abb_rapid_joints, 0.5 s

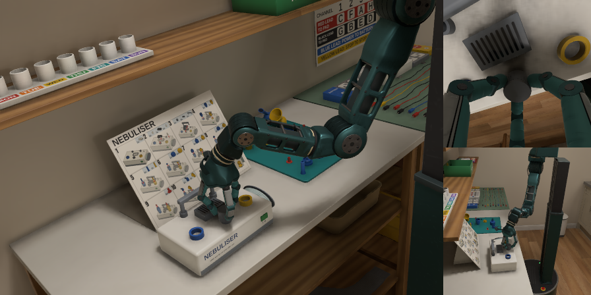R joints -71 19 95 -14 -76 -159, 258 432 113, 0 1 -100, -66 -75 -1, 32, tips 0 -25 152, 21 12 152, -21 12 152. Torso joints 762. Base. Camera -641 886 827, 78 -41 -47, -52 -84 -13
MoveAbsJ [-70.8,19.3,95.3,-14.4,-76.4,-159.0], vmax, fine, tool0;
g_MoveTo 32.3;
Set_thumb [0.0,-24.5,152.1];
Set_index [21.5,12.4,152.0];
Set_middle [-20.8,12.0,152.3];
Set_torso [761.7];
Set_base [0.0,0.0,0.0];

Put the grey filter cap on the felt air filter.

MoveAbsJ [-74.4,22.8,89.5,-30.4,-85.6,-133.3], vmax, fine, tool0;
g_MoveTo 17.1;
Set_thumb [0.0,-13.5,147.5];
Set_index [8.4,2.3,145.5];
Set_middle [-7.3,3.5,145.8];
